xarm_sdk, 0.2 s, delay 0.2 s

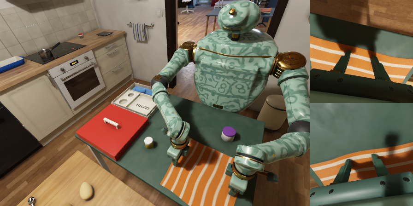R 588 -53 14, 0 1 -100, -100 4 0, 52. L 585 185 14, -1 0 -100, 100 -1 -1, 55. Base. Camera 932 115 681, -61 -47 -64, -54 83 -10
right.set_servo_cartesian([588.4, -53.1, 13.8, 179.9, 0.6, -92.1])
right.set_gripper_position(405)
left.set_servo_cartesian([584.8, 185.1, 13.7, -179.7, 0.1, 89.2])
left.set_gripper_position(422)
base.move(0.0, 0.0, 0.0)

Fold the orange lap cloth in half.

right.set_servo_cartesian([588.1, -53.6, 8.1, 180.1, 0.6, -92.1])
right.set_gripper_position(329)
left.set_servo_cartesian([584.4, 185.0, 8.0, -179.5, -0.1, 89.2])
left.set_gripper_position(346)
base.move(0.2, 0.2, 0.0)
